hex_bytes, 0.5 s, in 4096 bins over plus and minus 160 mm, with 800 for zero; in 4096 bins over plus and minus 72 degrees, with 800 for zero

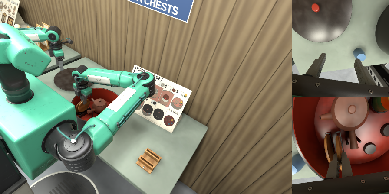R -260 810 820, 0 100 0, 82 0 -57, 7. L -448 700 1010, 1 100 0, 57 0 -82, 66. Base. Camera 929, 10 66 75, 99 -15 0

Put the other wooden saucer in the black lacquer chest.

81A7F48287FC801810FFF80080080080080080065D800800800
